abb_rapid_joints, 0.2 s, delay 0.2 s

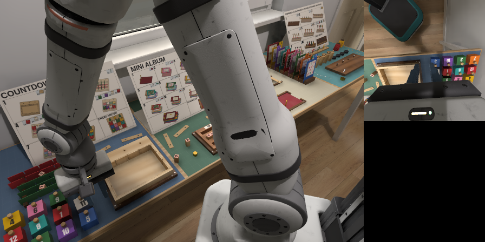R joints 0 18 133 0 28 41, 430 2 913, 0 0 -100, 66 75 0, 27. Torso joints 504. Base. Camera 133 238 1416, 21 -73 -65, -97 -26 -3
MoveAbsJ [-0.2,17.9,133.4,0.2,28.4,41.2], vmax, fine, tool0;
g_MoveTo 26.7;
Set_torso [504.0];
Set_base [0.0,0.0,0.0];

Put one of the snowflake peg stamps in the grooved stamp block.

MoveAbsJ [1.5,19.5,130.9,0.2,29.5,36.0], vmax, fine, tool0;
g_MoveTo 29.7;
Set_base [-0.5,0.0,0.0];
